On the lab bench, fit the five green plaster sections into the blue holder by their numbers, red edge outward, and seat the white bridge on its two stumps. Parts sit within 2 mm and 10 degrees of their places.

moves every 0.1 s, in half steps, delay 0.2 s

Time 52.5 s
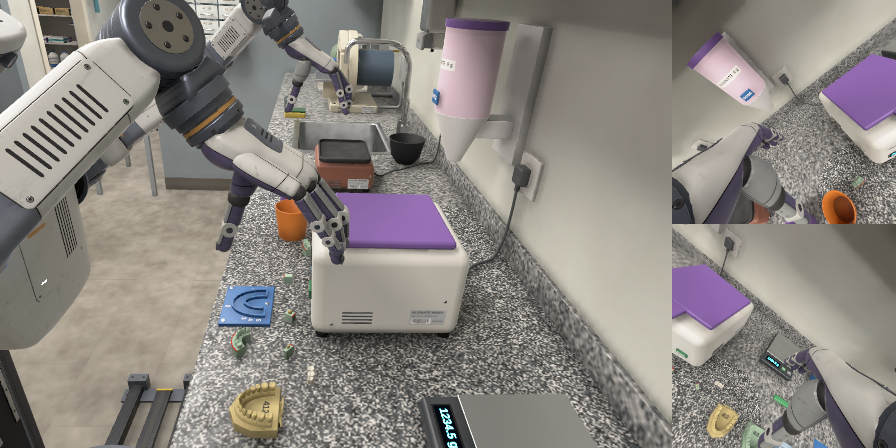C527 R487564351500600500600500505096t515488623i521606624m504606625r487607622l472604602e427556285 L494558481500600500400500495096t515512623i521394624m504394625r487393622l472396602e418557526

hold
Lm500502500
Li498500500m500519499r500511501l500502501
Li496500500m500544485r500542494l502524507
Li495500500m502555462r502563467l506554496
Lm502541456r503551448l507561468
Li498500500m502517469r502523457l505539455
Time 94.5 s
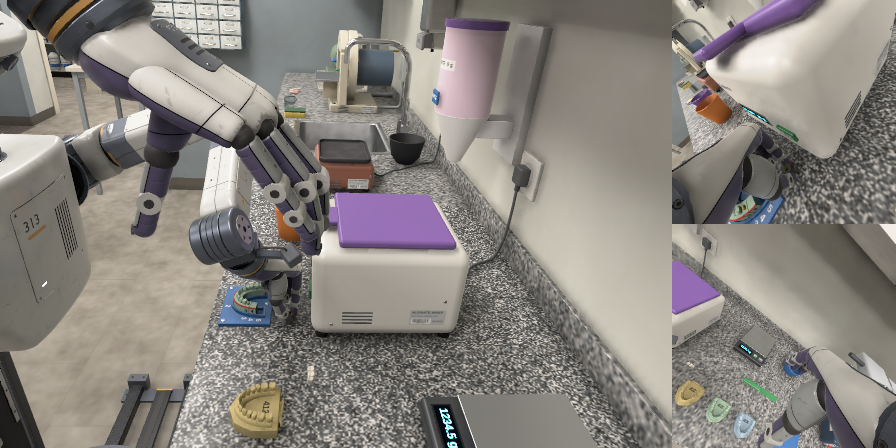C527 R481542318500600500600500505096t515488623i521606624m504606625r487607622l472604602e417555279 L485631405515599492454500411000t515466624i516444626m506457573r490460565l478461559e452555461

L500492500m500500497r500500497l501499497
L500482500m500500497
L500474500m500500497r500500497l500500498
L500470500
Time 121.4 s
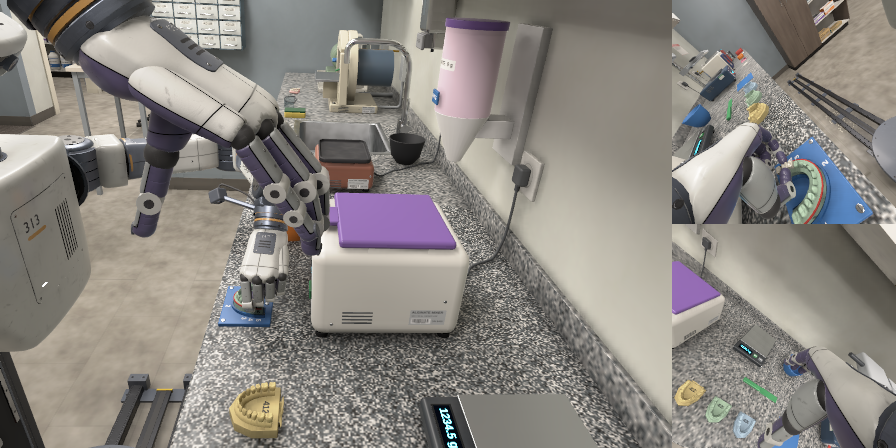C527 R481542318500600500600500505096t515488623i521606624m504606625r487607622l472604602e417555279 L470629406497600495506505600001t518466606i519445608m506455563r490458556l478458551e444591507

L500502500
hold
hold
Lt500499499i501504498
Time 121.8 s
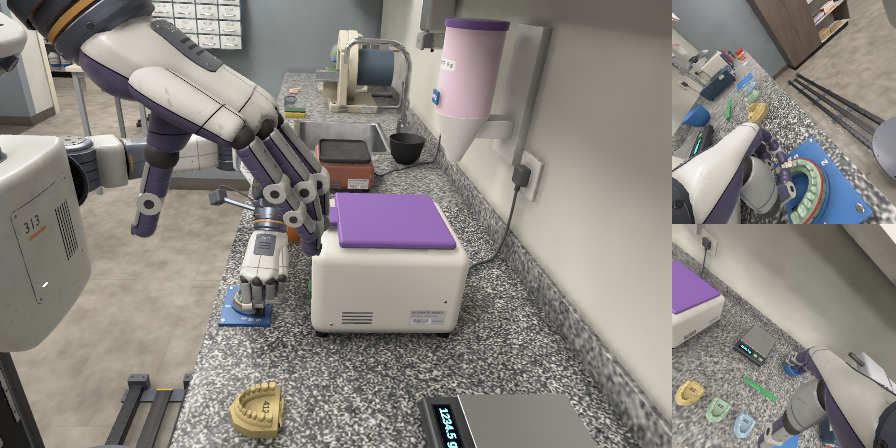C527 R481542318500600500600500505096t515488623i521606624m504606625r487607622l472604602e417555279 L470630406497600495506505600001t518466606i519446608m506455563r490457556l478458551e444591507

Lt500500499i500501500
Lt500502500i500498500
Lt500504501i499496500
Lt500505501i499495499
Lt500504501
Lt500503500i500498500
hold
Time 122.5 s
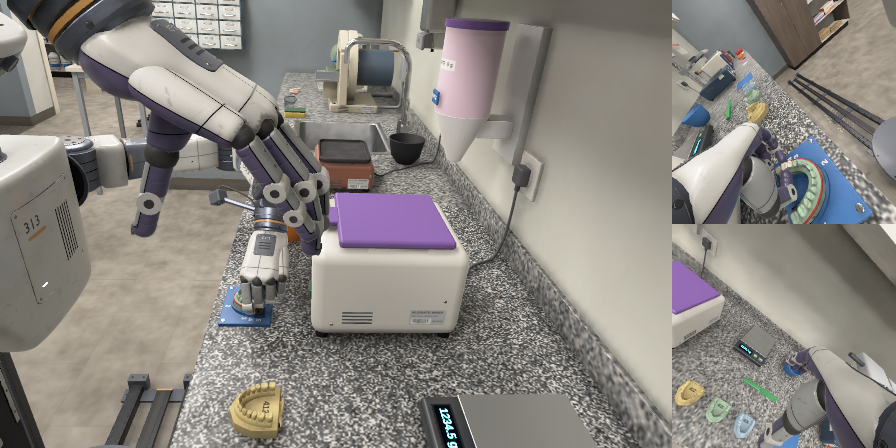C527 R481542318500600500600500505096t515488623i521606624m504606625r487607622l472604602e417555279 L470630406497600495506505600006t518470607i519442608m506455563r490457556l478458551e444591507

L500498500t500502499
L500492500t500498500i500498500m500501504r500502503l500502503
L500484500t500497500m500501506r500503504l500501503
L498474500t500496500i499498500m500500506r500502507l501502506
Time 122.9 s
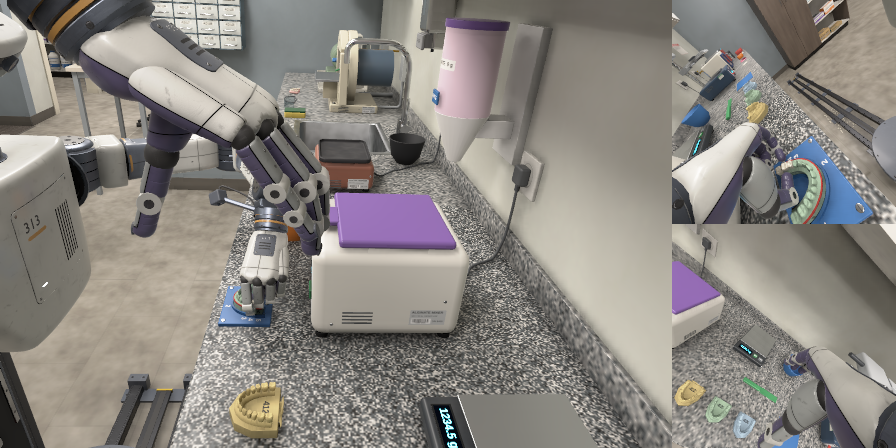C527 R481542318500600500600500505096t515488623i521606624m504606625r487607622l472604602e417555279 L470630406497600495506505600010t518472606i519440608m506455563r490457556l478458551e444591507

L494464499t499510501i498486500m500500506l501500504
L488452498t498513500i498486500m500500505r500500504l500500503
L480444500t497511500m500501504r500500502l500500502e497466504
L467436499t499505499r500500502e495458505
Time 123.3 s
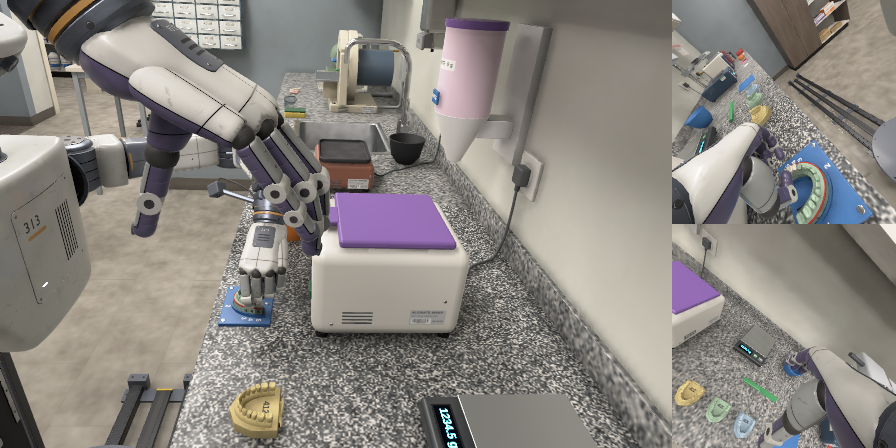C527 R481542318500600500600500505096t515488623i521606624m504606625r487607622l472604602e417555279 L470625406497600495506505600011t518471607i518435608m506456570r490460563l478460556e444589507

L462432498r500500502
L462440498l501500501
L470454498
L480468498l500501501
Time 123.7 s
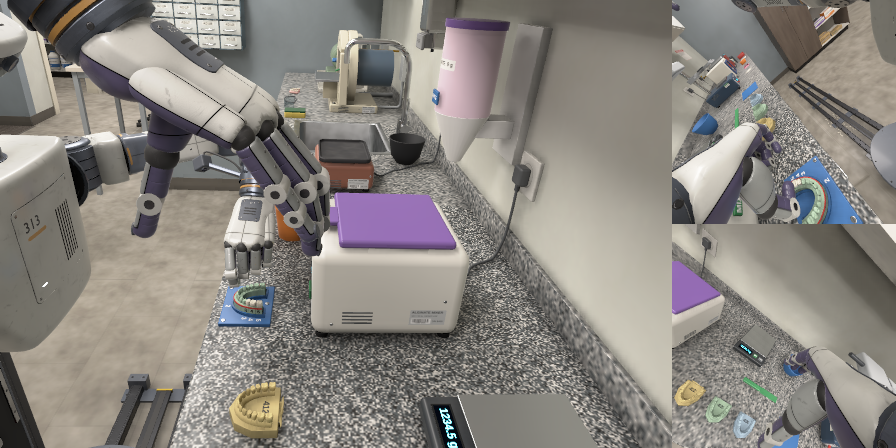C527 R481542318500600500600500505096t515488623i521606624m504606625r487607622l472604602e417555279 L464612406497600495506505600027t516483606i516424608m506457574r490460565l478460558e443581508

L490482500l500501501
hold
hold
hold
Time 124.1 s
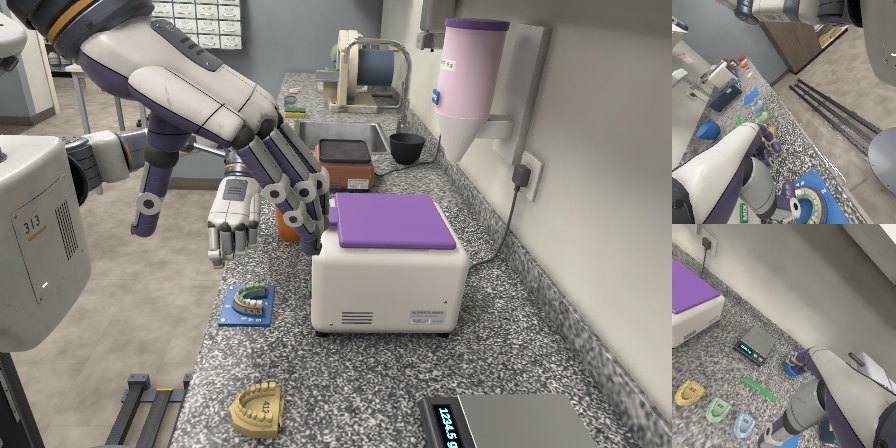C527 R481542318500600500600500505096t515488623i521606624m504606625r487607622l472604602e417555279 L459605406497600495506505600027t516483606i516424608m506457574r490460566l478461559e443578508

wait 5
L498500500
hold
hold
hold
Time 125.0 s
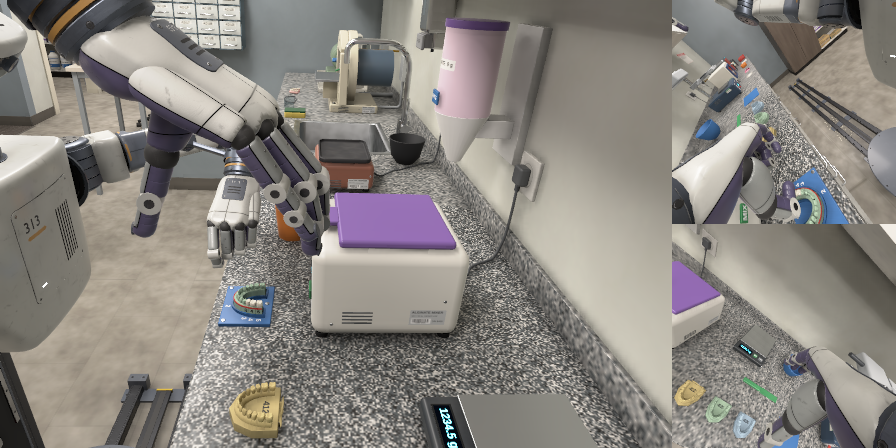C527 R481542318500600500600500505096t515488623i521606624m504606625r487607622l472604602e417555279 L459605406497600495506505600027t516483606i516424608m506457574r490460566l478461560e443578508

hold
hold
hold
hold
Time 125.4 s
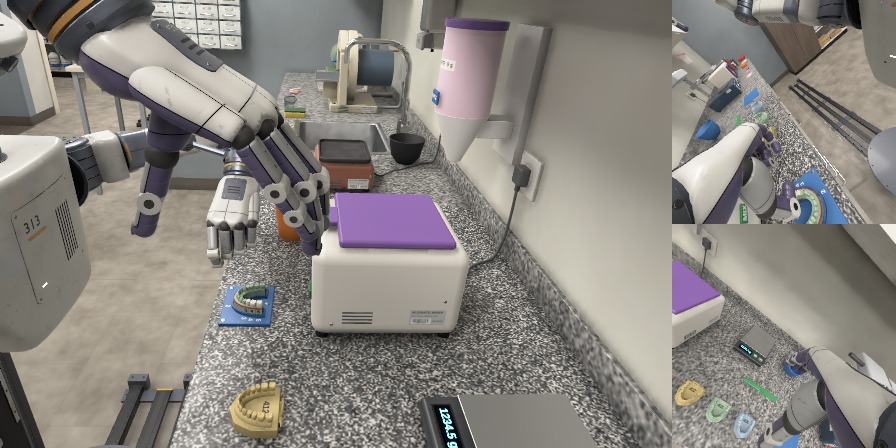C527 R481542318500600500600500505096t515488623i521606624m504606625r487607622l472604602e417555279 L459605406497600495506505600027t516483606i516424608m506457574r490460566l478461560e443578508

done
